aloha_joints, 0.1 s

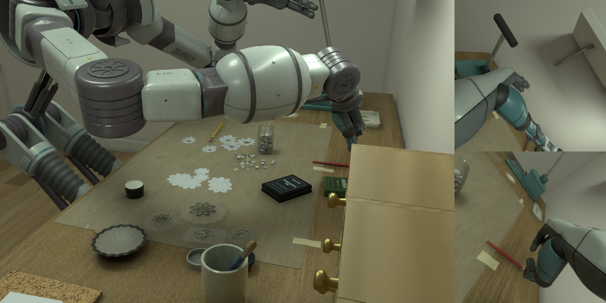R joints 111 40 -76 81 101 -52 -63, 906 -110 56, 36 6 -93, 3 100 7, 8, tips 24 38 134, 26 78 136, 9 54 93. L joints 71 49 -8 141 41 -82 130, 683 210 364, 63 -76 -20, -71 -66 26, 119, tips 21 13 152, 30 -130 154, 6 -130 154. Torso joints 283. Camera 885 -1115 451, -27 88 -39, 96 30 0
[1.236, 0.851, -0.135, 2.461, 0.708, -1.426, 2.276, 1.00, 0.021, 0.013, 0.152, 0.030, -0.130, 0.154, 0.006, -0.130, 0.154, 1.943, 0.695, -1.322, 1.408, 1.763, -0.912, -1.099, 0.07, 0.024, 0.038, 0.134, 0.026, 0.078, 0.136, 0.009, 0.054, 0.093, 0.283]

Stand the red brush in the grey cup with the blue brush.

[1.235, 0.851, -0.133, 2.461, 0.709, -1.425, 2.275, 1.00, 0.021, 0.013, 0.152, 0.030, -0.130, 0.154, 0.006, -0.130, 0.154, 1.935, 0.689, -1.325, 1.404, 1.749, -0.901, -1.096, 0.07, 0.024, 0.038, 0.134, 0.026, 0.078, 0.135, 0.009, 0.054, 0.093, 0.283]
